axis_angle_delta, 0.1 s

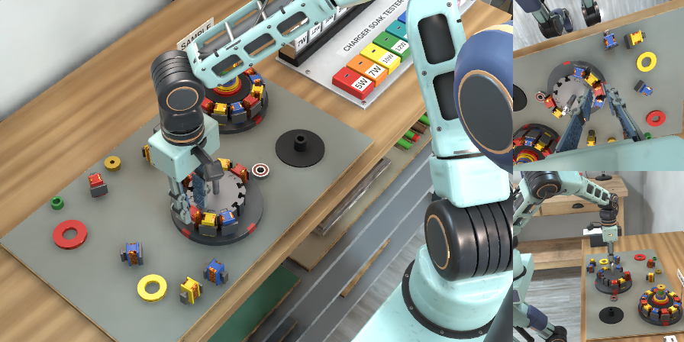R 457 102 88, 0 -1 -100, -1 100 -1, 30. Base. Camera -117 623 1106, 41 -49 -77, -77 -64 0

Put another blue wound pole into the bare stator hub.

position: -0.7 0.4 1.1; rotation: 0.00 0.00 -1.00 6.1
base: 0.0 0.0 0.0
